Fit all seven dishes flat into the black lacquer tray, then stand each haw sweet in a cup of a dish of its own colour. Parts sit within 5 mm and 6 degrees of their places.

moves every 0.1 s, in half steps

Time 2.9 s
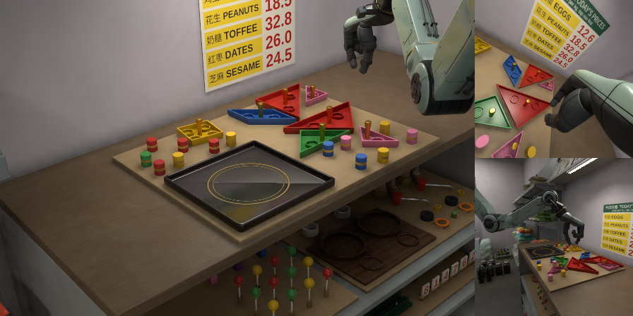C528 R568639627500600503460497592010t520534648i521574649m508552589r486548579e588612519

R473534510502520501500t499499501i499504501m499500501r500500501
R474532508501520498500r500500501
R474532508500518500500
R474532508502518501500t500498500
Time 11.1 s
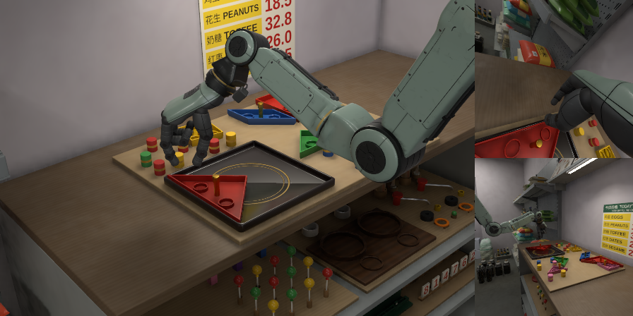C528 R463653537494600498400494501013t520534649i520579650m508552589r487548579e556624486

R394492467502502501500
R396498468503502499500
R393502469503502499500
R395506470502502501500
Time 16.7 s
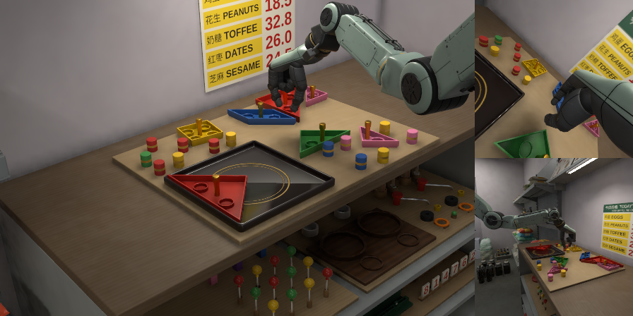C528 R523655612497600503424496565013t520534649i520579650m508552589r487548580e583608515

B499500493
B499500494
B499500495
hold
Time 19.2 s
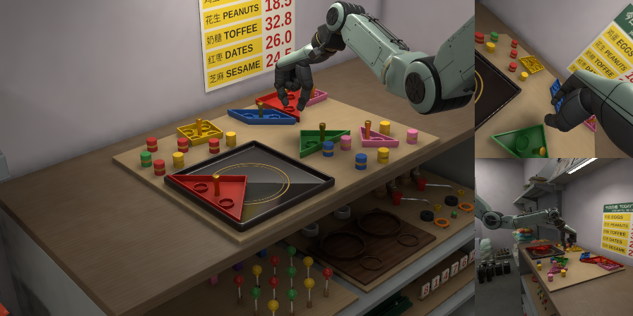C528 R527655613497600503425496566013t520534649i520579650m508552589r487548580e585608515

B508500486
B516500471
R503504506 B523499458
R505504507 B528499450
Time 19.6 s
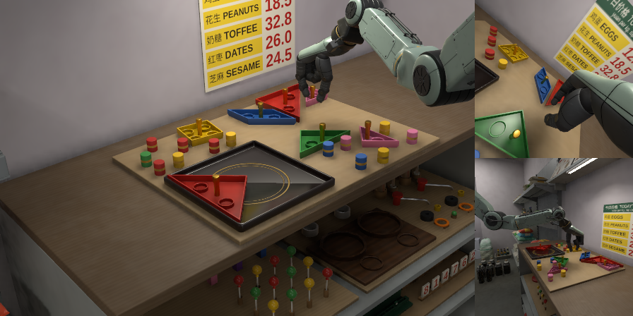C528 R544655629498600503433496574013t520534649i520579650m508552589r487548580e591608523

B529499449
B527499452
B522499460
B516500472
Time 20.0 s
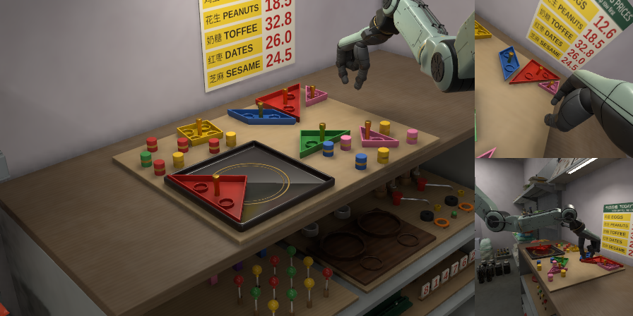C528 R570656648497600503443496582013t520534649i520579650m508552589r487548580e602608538

R498498496 B508500487
R495498497 B508500497
B518500501
B532500500
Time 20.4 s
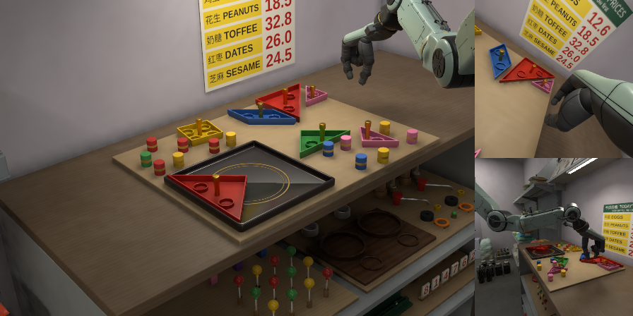C528 R572654653498600504444495583013t520534649i520579650m508552589r487548580e604608543

B541500500
B542500499
B537500499
R500494493 B525500500
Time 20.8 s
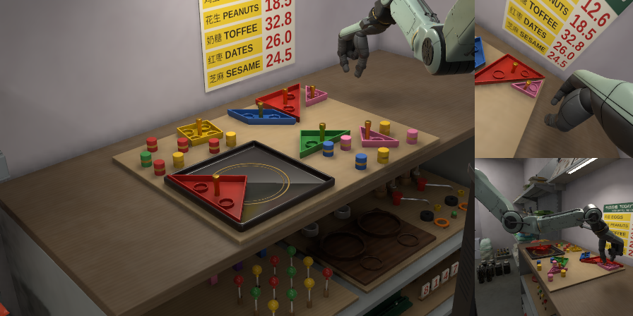C528 R572656673498600503444496583013t520534649i520579650m508552589r487548580e604608561

B510500500
hold
hold
hold
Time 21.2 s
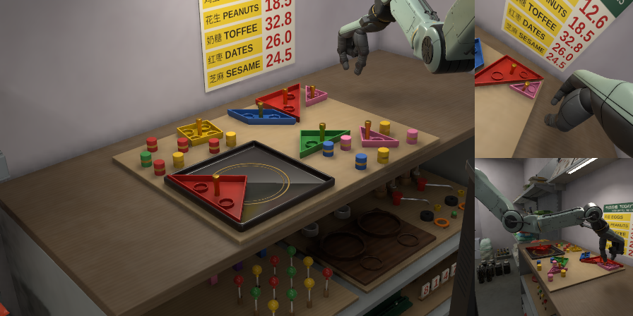C528 R572655672498600504444496583013t520534649i520579650m508552589r487548580e604608563

hold
R490492501
R474476497500498500500
R442474492500494500500
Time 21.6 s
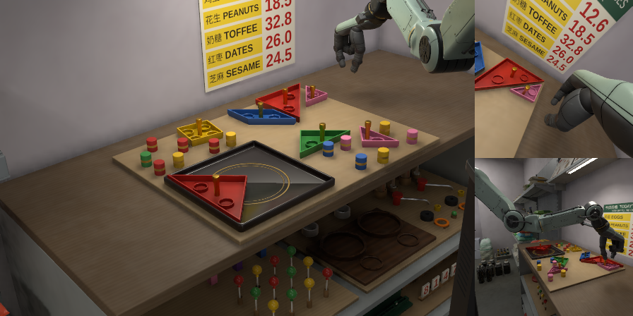C528 R568652672498600504443496582013t520534649i520579650m508552589r487548580e603608564

R410482492500492500500
R394492492500492500500
R392500491500490500500
R393504490500490500500
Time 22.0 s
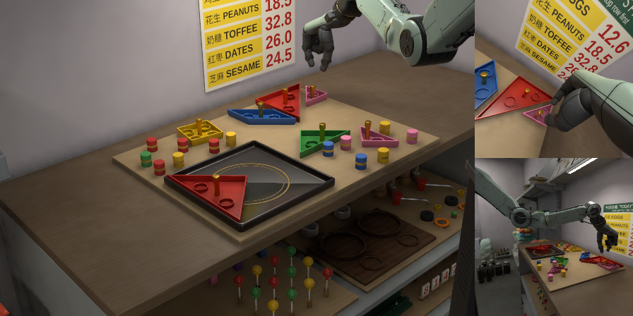C528 R545651671498600503437496578013t520534649i520579650m508552589r487548580e593604566

R397510492502490501500
R405530492502492501500
R422548492500494500500
R454550497
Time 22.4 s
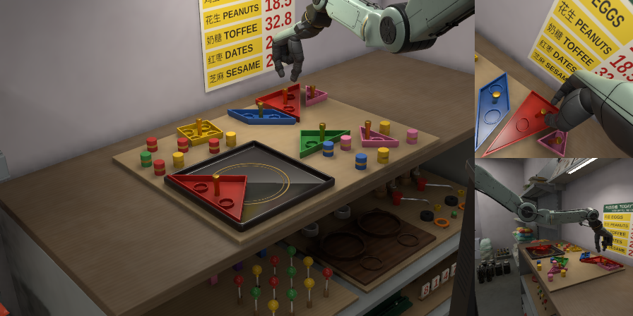C528 R525659669498600502433497574013t520534649i520579650m508552589r487548580e583598568

R485540498
R501522498
hold
hold
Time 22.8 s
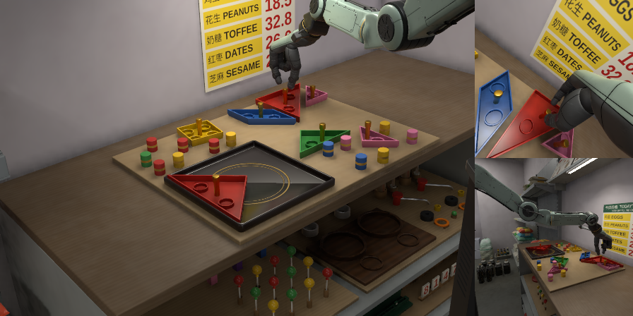C528 R525663669497600503433496574013t520534649i520579650m508552589r487548580e582596569

hold
R501516503t500502500i500497500
R501528505t500506500i501494500
R501526505
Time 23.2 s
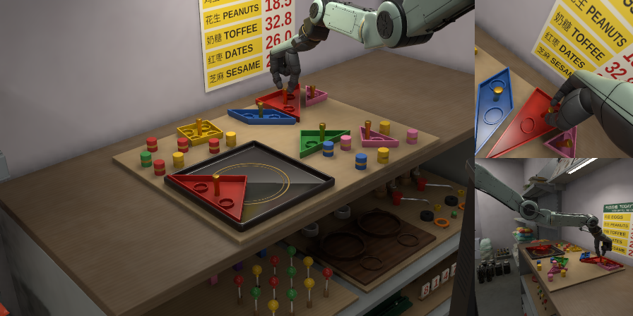C528 R525667669498600503433496574008t520537649i521575650m508552589r487548580e582595570

R501516503t500505500i501494500
R500510500t499500500i501494500
R500502500t500499500i500494500
Rt500502499i500498499
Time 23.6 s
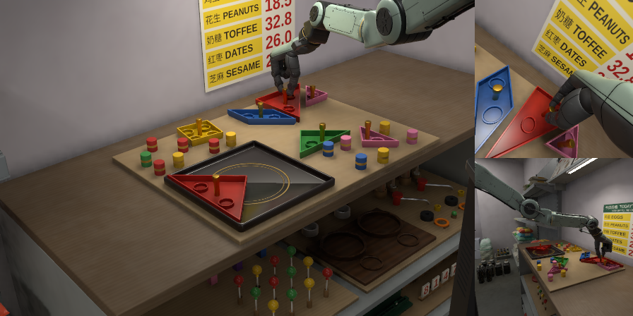C528 R525668670497600503433496574005t519537649i521570651m508552589r487548580e581594571

Rt501507498i501496498m500500499r500500499
Rt501510498i501495498m500499496r500500496
hold
R500496500t500507498i500494498m500500496r500500496
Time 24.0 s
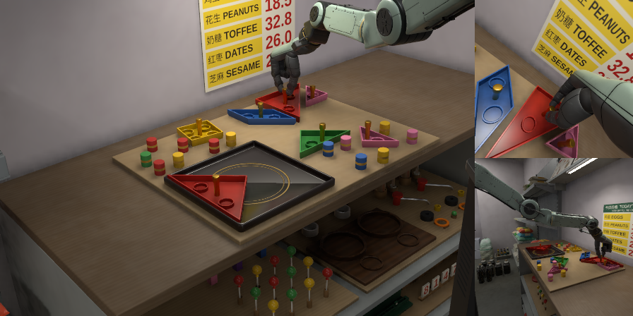C528 R525668670497600503433496574002t520540649i522571650m508551586r487549576e581594571

R499482497i501493498m500500496r500500497
R499468495m500500496r500500497
R498460483500502500500m500500496r500501497
R497456468500504500500
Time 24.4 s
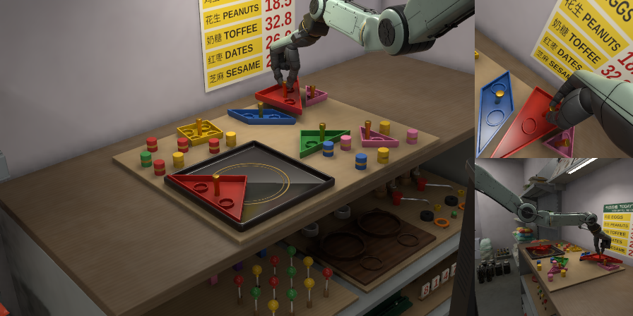C528 R525661667497600503434496575002t519540648i522570650m508552581r487549572e582598567

R497458461500506500500m500501497r500501498
R495464456500508500500
R495474440500510500500m500501498r500501498
R493480427498512499500
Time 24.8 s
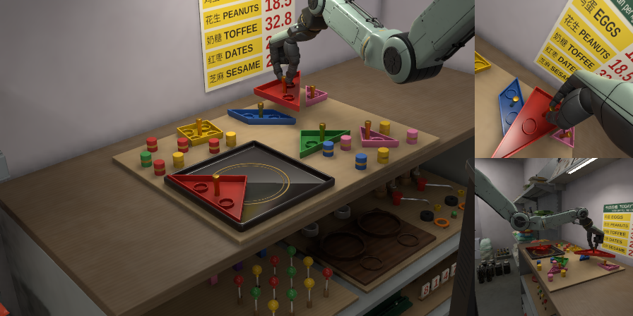C528 R524654655497600504440495579003t519540648i522570650m508553578r487550570e583609556

R492486413498516499500
R490492400500518500500
R490500393498518499500
R489500390498518499500
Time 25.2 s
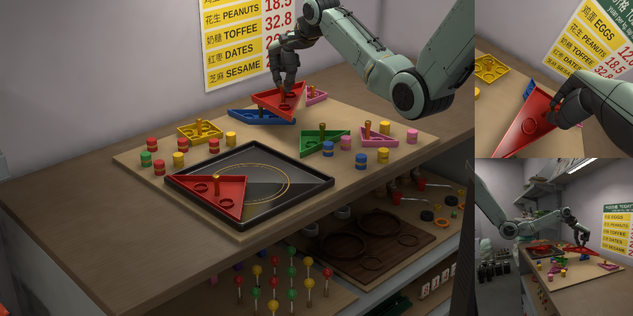C528 R522653636498600505449495586003t519540648i522570650m508553578r487551569e585621539

R489502390498518499500
R491502391498520499500
R489500390498520499500t502507499
R489500390498518499500
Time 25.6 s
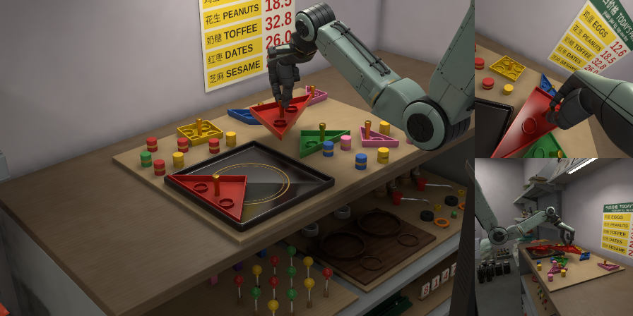C528 R519653609498600505465495593003t519540649i522570650m508553578r487551569e588629522

R489502390498518499500
R489502390497518501500
R488500392498518499500
R489500390498518499500
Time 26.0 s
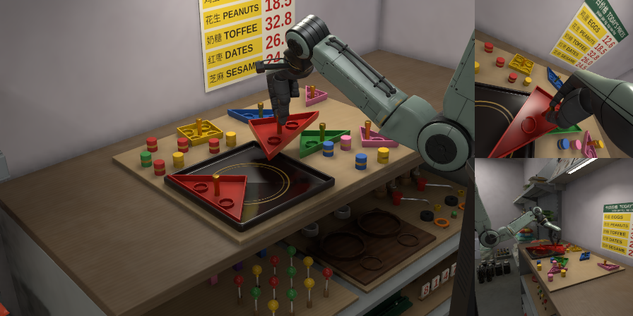C528 R517653585499600506478494597003t519540649i522570650m508553578r487551569e592633509

R489502390498520499500
R488502392497520498500
R486504391497518498500
R486506391498518499500
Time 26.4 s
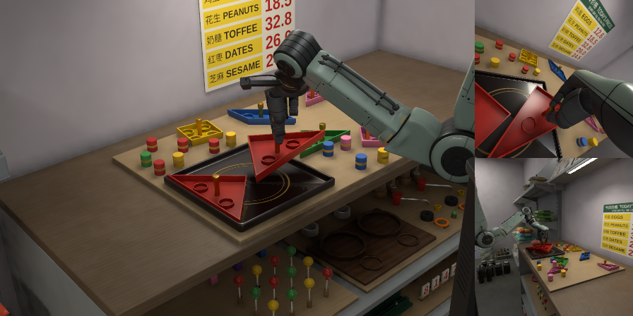C528 R515653563499600505491495599003t520540649i522570650m508553578r487551569e594635501

R490512393498518499500
R491518396498518499500
R490526421497512498500
R493532457497506498500
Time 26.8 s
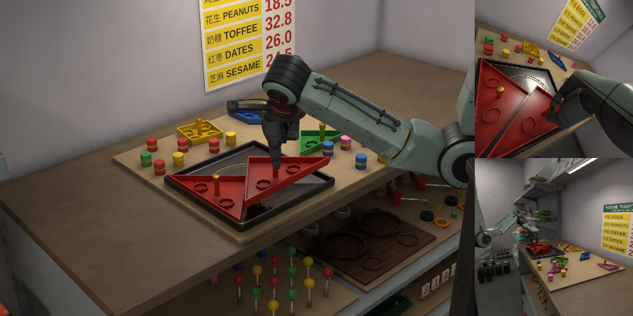C528 R513658541500600505504495600003t520540649i522570650m508553578r487551569e594635496

R496524484
R499510495
hold
hold
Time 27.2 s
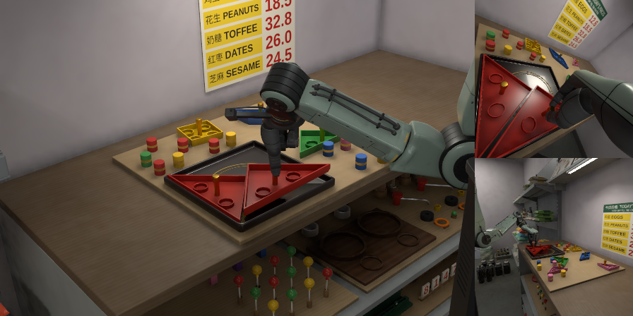C528 R513660540501600504505496600003t520540649i522570650m508553578r487551569e595635496

R500500500
hold
hold
R500502500497502501500
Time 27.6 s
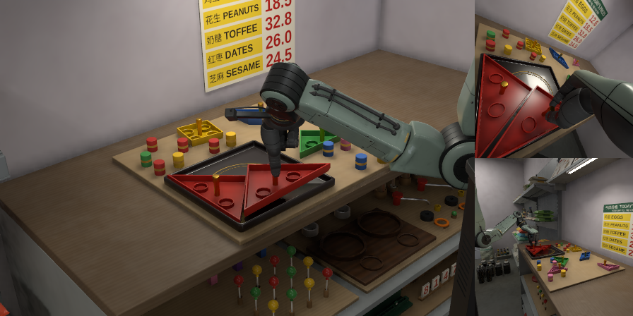C528 R513660540500600504505496600003t520540649i522570650m508553578r487551569e595635496

R500504500496506500500
R497508501497506501500
R498514499
R500518500
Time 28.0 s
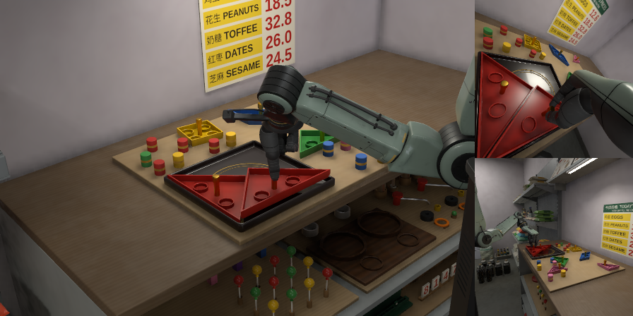C528 R512662540500600502508498600003t520540649i522570650m508553578r487551569e594635496

R502516501
R502514501
R501512498
R499508497
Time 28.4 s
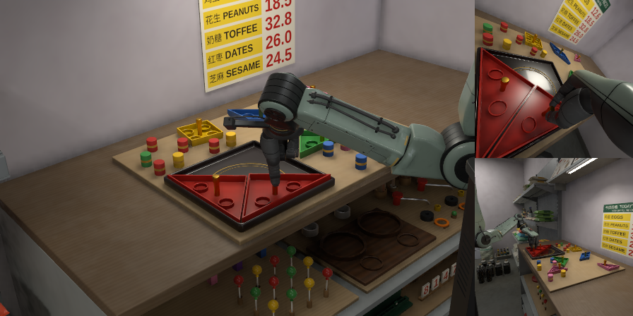C528 R512666540500600502508498600003t520540649i522570650m508553578r487551569e595635496

R500506493i501494498
R501504494t501503499i500497499
R501504498t500499500i499500500
Ri500501500
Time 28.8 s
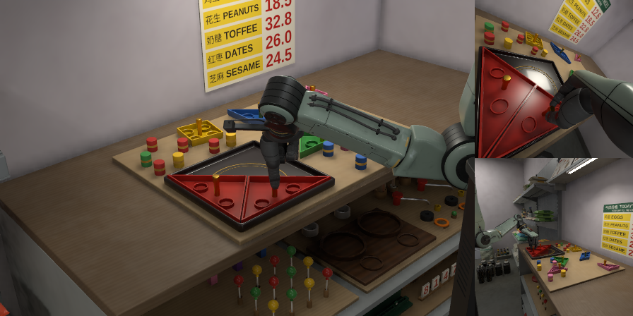C528 R512667539500600502508498600004t520539649i521571650m508553578r487551569e596635496

Rt500499500
Rt500499500i500501500
Rt500498500i500501500
Rt500496500i499504500
Ri500504500
Rt500498500m500500502r500499503
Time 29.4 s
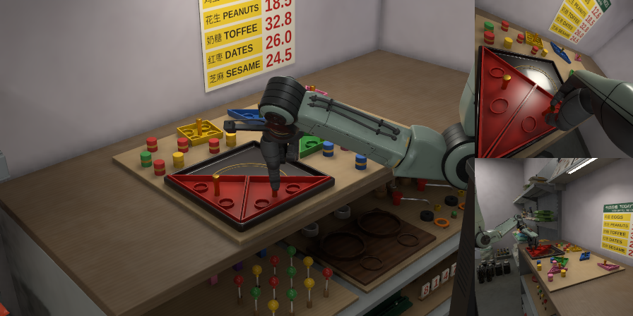C528 R512667539500600502508498600010t519535649i521575650m508553578r487551569e596635496

Rt500502500i500500499m500499506r500499506
R500490500t500499500i499502500m500499505r500498507
R500476500i499503500r500499506
R506464517500494500500m500500503r500499504
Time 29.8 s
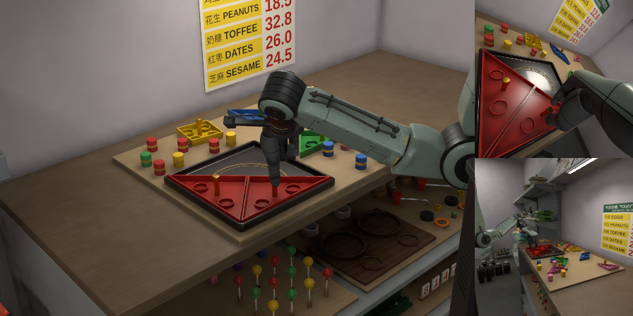C528 R512664539500600502507498600012t519534649i521578650m508552583r487548577e595635496

R519462543500484500500r500500503
R533470567500476500500m500500503
R542482584500468500500m500500503
R543490589502466501500
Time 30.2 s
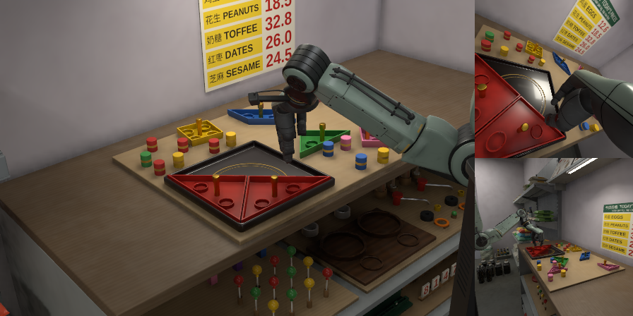C528 R519658553500600502490498600013t519534649i521579650m508552587r487548580e601636497

R542494588503466502500m499500503
R539498585503468502500m499501502
R540500583502470501500
R540500583502470501500
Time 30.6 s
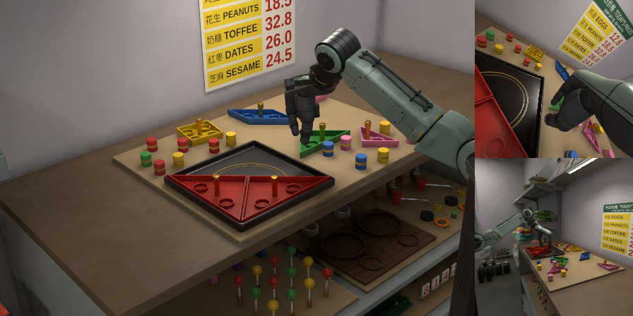C528 R529657574499600502463498593013t519534649i521579650m508553589r487548580e606636497

R537500584503468502500
R538502582503468502500
R539502585503468499500
R540502587503468499500
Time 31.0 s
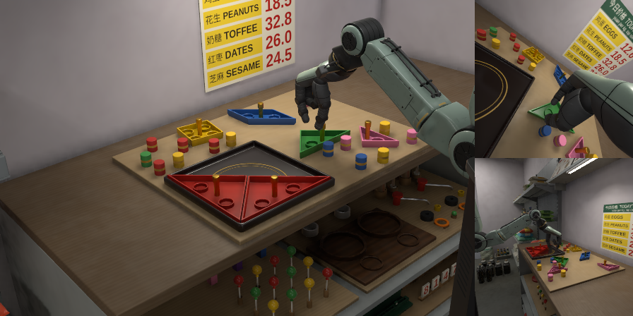C528 R536658590498600502444497583013t519534649i521579650m508553589r487548580e605636503

R540506587502468501500
R539512580502470501500
R528518555502480501500
R513524526503490499500
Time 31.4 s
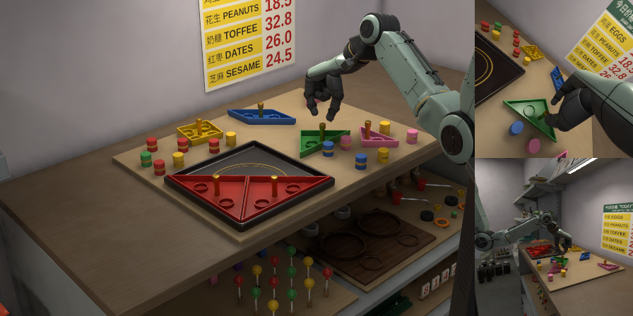C528 R545661607496600502427496568013t519534649i521579650m508553589r487548580e603634514

R503518506
hold
hold
R500502500
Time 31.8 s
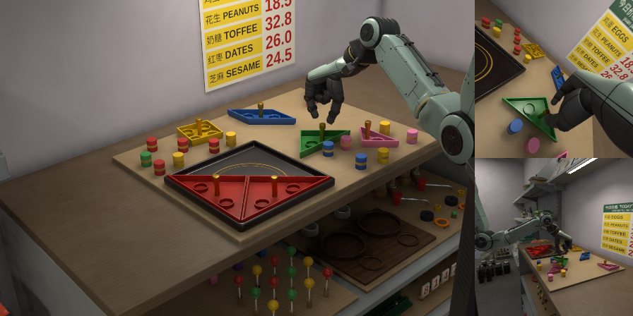C528 R545663608497600503426495568013t519534649i521579650m508553589r487548580e604634514

Rt500502500i500499500
R500510500t500505500i500495500
R499522497t500506500
R499526497t500506500i500494500
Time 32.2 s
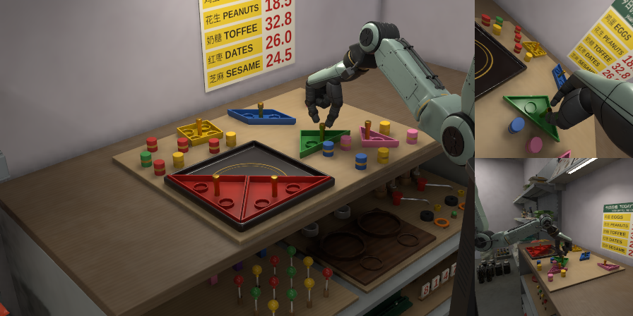C528 R545665608497600503427495568007t519538649i521576650m508553589r487548580e604634513

R500520500t500506500i501494500
R500512500t500506500i501494500
Rt500502499i500498499
R500502500t501506498i501495498m500500498r500500499
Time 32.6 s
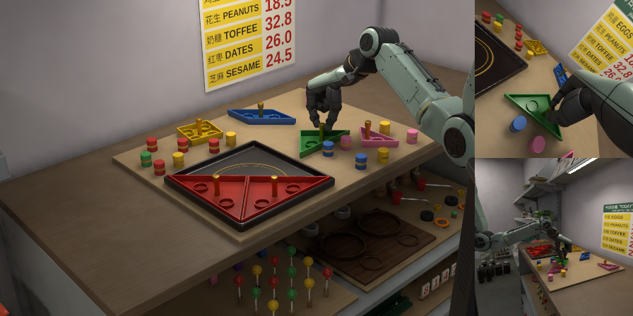C528 R545668607497600503427495568003t519541649i521572651m507553590r487548580e604634512

Rt501508497i501493497m500500496r500500496
hold
Ri501493498m500500496r500500496
Rm500500496r500500497
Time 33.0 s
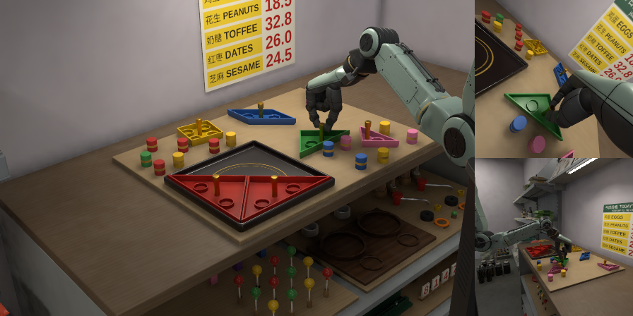C528 R545668608497600503427495568002t519542649i521572650m508553585r487549575e604634512

R498490499r500500497
R497476498500502500500m500500496r500501497
R483462490500510500500
R464452479499522502500m501500496r500501497
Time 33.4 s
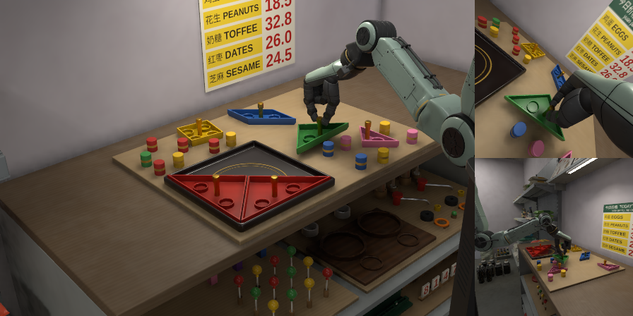C528 R542662606497600503431495572002t519542649i521572650m508553580r487550571e604634512

R448458470499528502500
R443474467500532500500
R442488465500534500500
R442492465500534500500
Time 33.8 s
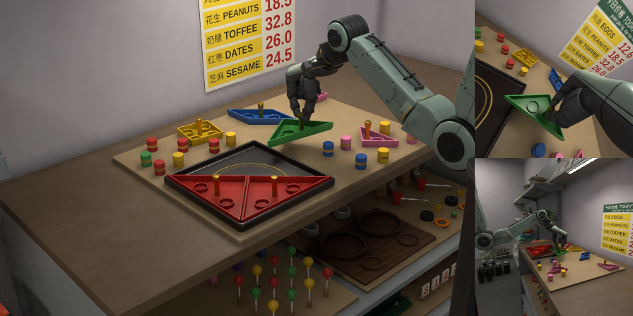C528 R529657598497600504451495587002t519542649i521572650m509553578r487550569e600634510

R441496466499532502500
R441500466499532502500
R442502465500534500500
R442502465500534500500
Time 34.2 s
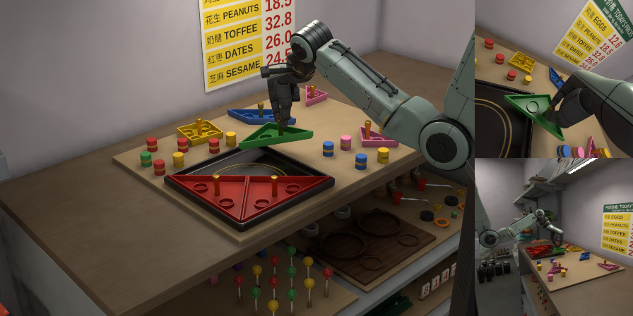C528 R516657591498600505475495597002t519542649i521572650m509553578r487550569e593633510

R443504467499532502500
R446508469499530502500
R460514477499522502500
R477518487500512500500
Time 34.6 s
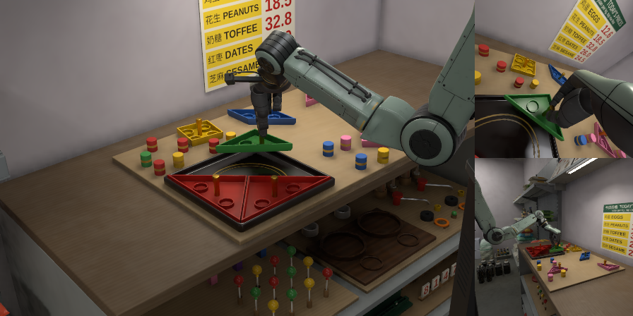C528 R506660585498600505494495600002t519542649i521572650m509553578r487550569e584631510

R492514493
R498504499499502502500
hold
hold
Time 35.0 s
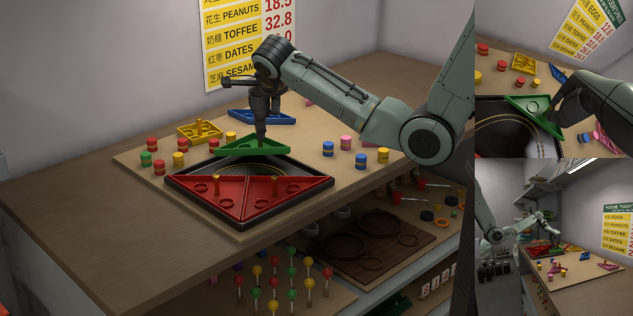C528 R505661585498600505496495600002t519542649i521572650m509553578r487550569e583631510

R500504500501502503500
R498508499501502505500
R498514499
R500518500t502507498r500501500
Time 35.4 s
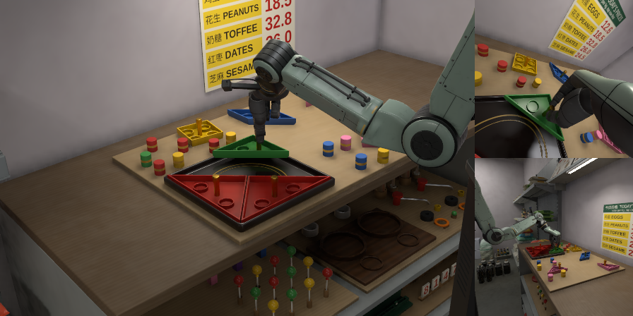C528 R505664585496600505497495600002t519542649i521572650m509553578r487550569e584631510

R502518501500502500500
R502514501
R501510505
R501506510t501505499i500495499
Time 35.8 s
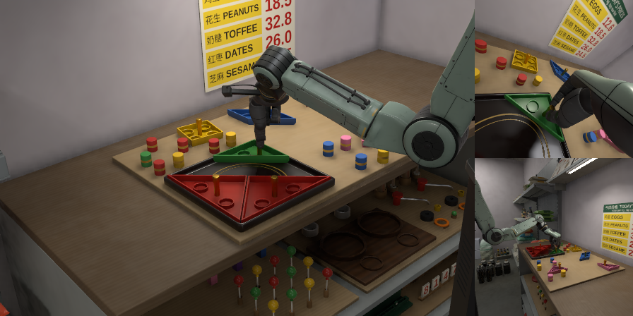C528 R505666585496600505498495600002t520542649i521572650m509553578r487551569e585631510

R500504507t500502500i500498500
Rt500499500i500501500
R500502500
Ri500501500
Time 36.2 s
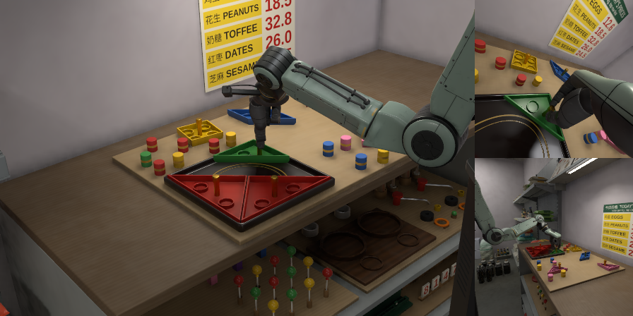C528 R505667586496600505498495600004t519540649i521573650m509553578r487551569e585631510

Rt501499500i500501500
Rt501497500i500503500
Rt501496500i500503500
Rt500497500m500500502r500499502
R500498500t500499500i499500500r500498505
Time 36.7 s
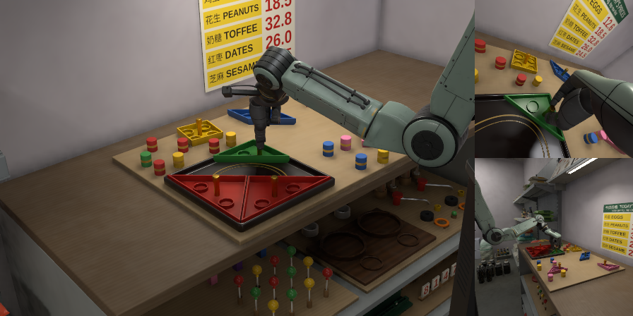C528 R505667586496600505498495600009t520536649i521576650m509553578r487550570e585631510

R500482500t499497500i499503500m500497505r500499506
R501466505m500497506r500499506
R501462535r500499505
R501466567m499500503
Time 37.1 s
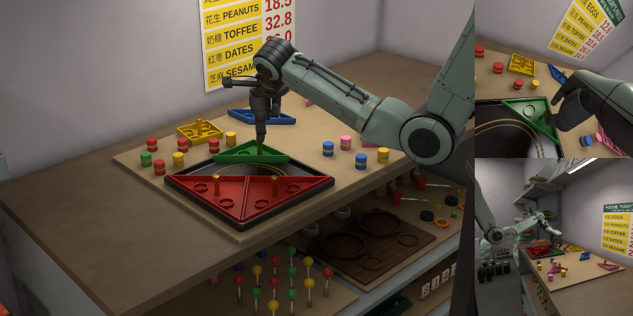C528 R505662588496600505498495600012t519534649i520578650m509550584r487549577e583630512

R502476593499498497500m499501502r500500502
R503486608m500501502
R504494610499500497500m500501502
R504498610501500498500m500501502
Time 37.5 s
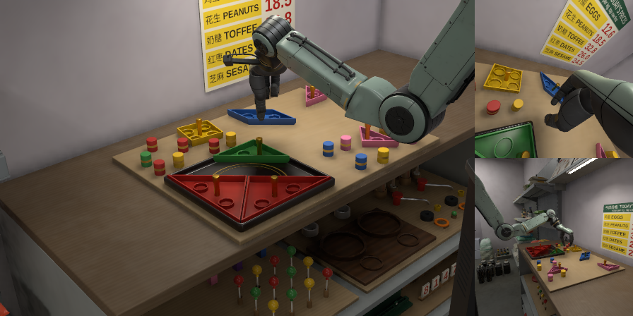C528 R506658612498600504497496600013t519533649i520579650m508551587r487548580e576624525

R502500609501500498500m500501502
R502502609
R502506605503500499500
R503512592503498499500
